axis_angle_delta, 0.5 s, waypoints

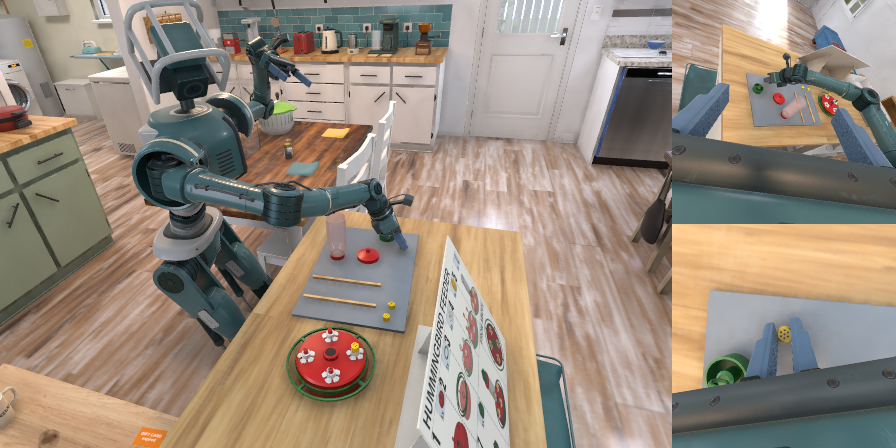R 630 -86 34, 49 7 -87, 14 -99 0, 15. L 294 244 439, 71 -59 -38, -49 -80 34, 110. Base. Camera 542 -1076 718, -9 84 -53, 100 8 -4

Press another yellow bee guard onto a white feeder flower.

right position: -4.3 -8.0 3.5; rotation: 0.01 -0.04 -1.00 8.1; gripper: 0.0
left position: 0.0 0.0 0.0
base: 0.0 0.0 0.0
